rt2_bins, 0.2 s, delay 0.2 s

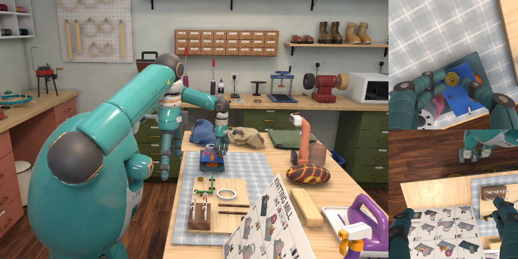R 307 -257 1218, 0 0 -100, 0 100 0, 126, tips 0 -75 146, 12 74 147, -12 74 147. L 436 441 967, 1 0 -100, -43 -91 0, 23, tips 0 21 144, 12 -20 145, -12 -19 146. Base. Camera 435 -989 1540, -9 95 -30, 100 9 1

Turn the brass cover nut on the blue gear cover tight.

0 128 128 128 128 128 128 0 128 128 128 128 128 128 128 128 128 129 128 128 128 128 211 203 128 129 128 128 128 128 128 128 128 128 128 128
